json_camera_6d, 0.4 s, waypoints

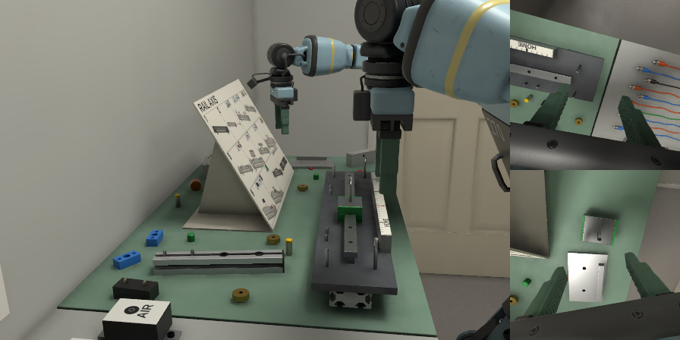R 80 -126 1465, 3 96 28, -15 -27 95, 76. L 175 8 663, 3 96 29, -16 29 -94, 65. Base. Camera 1268, -3 -96 -28
{"right": {"position": [0.080, -0.126, 1.465], "rotation": [-0.987, 0.073, -0.140, -0.155, -0.270, 0.950], "gripper": 0.076}, "left": {"position": [0.175, 0.008, 0.663], "rotation": [0.986, 0.018, -0.165, -0.163, 0.286, -0.944], "gripper": 0.065}, "base": [0.000, 0.000, 0.000]}

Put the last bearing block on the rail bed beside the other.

{"right": {"position": [0.049, -0.116, 1.477], "rotation": [-0.974, -0.042, 0.221, 0.223, -0.287, 0.932], "gripper": 0.076}, "left": {"position": [0.175, 0.008, 0.663], "rotation": [0.986, 0.018, -0.165, -0.163, 0.287, -0.944], "gripper": 0.065}, "base": [0.000, 0.000, 0.000]}
